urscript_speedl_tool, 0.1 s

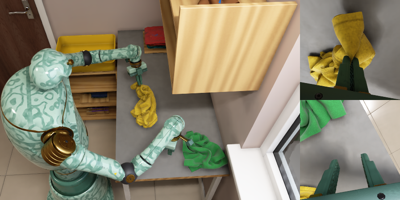R 103 1244 685, -1 100 0, -29 0 -96, 40. L -64 1289 1161, 15 95 -28, 89 0 45, 3. Base. Camera 2193, 0 78 62, 100 0 0

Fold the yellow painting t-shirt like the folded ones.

speedl(in_tool([0.000, 0.000, 0.000, 0.00, 0.00, 0.00]), a=5) # right
rq_move(162) # right
speedl(in_tool([0.106, 0.034, 0.108, 0.09, 0.22, 0.00]), a=5) # left
rq_move(255) # left
set_base([0.000, 0.000, 0.00])
